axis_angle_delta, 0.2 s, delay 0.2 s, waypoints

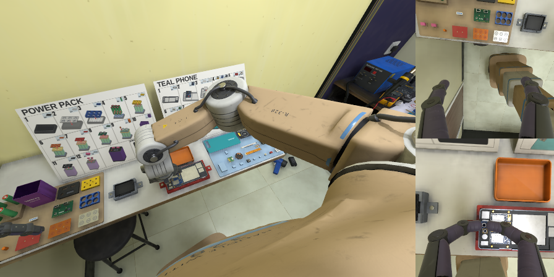R 422 -53 29, 34 -5 -94, -14 -99 0, 6, tips 0 -12 130, 0 10 131. L 329 308 235, 0 0 -100, 0 -100 0, 126, tips 0 75 146, 0 -74 147. Base. Head -30 50. Camera 85 -37 618, 55 -33 -76, -51 -86 0

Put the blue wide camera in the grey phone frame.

right position: 0.0 -0.1 0.0; rotation: 0.51 -0.30 -0.81 0.5; gripper: 0.1; thumb: 0.0 0.3 -0.2; index: 0.0 -0.4 -0.2
left position: 0.0 0.1 0.0; rotation: 0.27 -0.92 0.29 0.1
base: 0.0 0.1 0.0
